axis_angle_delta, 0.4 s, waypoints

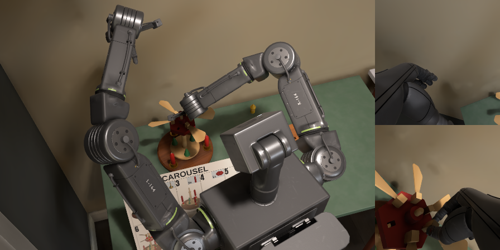R 537 -53 228, 0 -6 -100, 95 -32 2, 1, tips 13 30 105, 13 49 105, 5 38 53, -9 36 47, -18 35 43. L 581 102 587, 0 0 -100, -100 0 0, 81, tips 13 10 103, 18 -89 104, 3 -90 105, -11 -90 102, -24 -88 86. Base. Camera -310 340 1439, 54 -24 -80, -48 -87 -6

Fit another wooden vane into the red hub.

right position: -0.1 -0.2 -1.2; rotation: -0.48 -0.88 0.00 1.1; gripper: 0.0; thumb: 0.3 3.3 -1.8; index: 0.7 -3.3 -2.1; middle: 0.0 -0.1 0.1; ring: 0.0 0.0 0.0; little: 0.1 -0.1 0.1
left position: -0.1 0.0 0.0
base: 0.0 0.0 0.0
